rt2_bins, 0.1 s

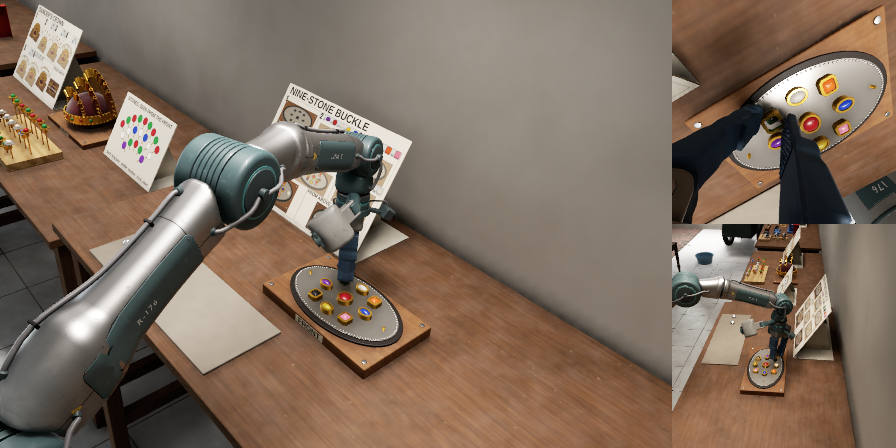R 730 41 66, -15 -10 -98, -83 -52 18, 28. Base. Camera -77 -452 785, 71 46 -54, 58 -81 7

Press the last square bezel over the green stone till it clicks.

0 128 128 126 129 128 128 216 128 128 128
